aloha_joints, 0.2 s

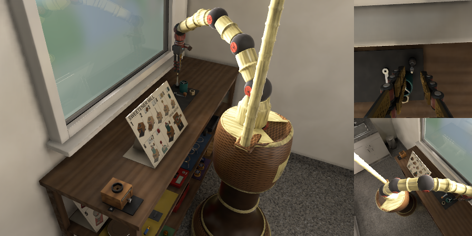R joints 23 44 17 58 1 61 -36, 732 -291 982, 0 1 -100, 23 -97 -1, 31. Torso joints 265. Base. Camera -338 1153 1823, 48 -66 -58, -79 -61 4
[0.398, 0.768, 0.292, 1.019, 0.011, 1.057, -0.630, 0.24, 0.265, 0.000, 0.000, 0.000]

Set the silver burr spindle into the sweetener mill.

[0.398, 0.766, 0.298, 1.025, 0.010, 1.043, -0.629, 0.24, 0.265, 0.000, 0.000, 0.000]
